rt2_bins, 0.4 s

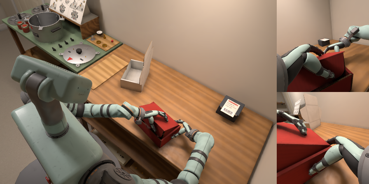R 517 -129 55, -44 63 -64, 82 58 1, 81, tips 13 -11 103, 18 90 104, 4 90 105. L 453 -83 113, 16 -65 -74, -96 6 -26, 69, tips 12 1 105, 18 -79 105, 4 -81 105. Base. Camera -45 -400 1005, 47 47 -75, 73 -68 4

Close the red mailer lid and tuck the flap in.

0 128 128 128 128 128 128 0 128 128 128 128 127 128 128 128 128 121 128 121 137 124 130 95 130 123 129 128 134 129 128 132 129 128 128 128
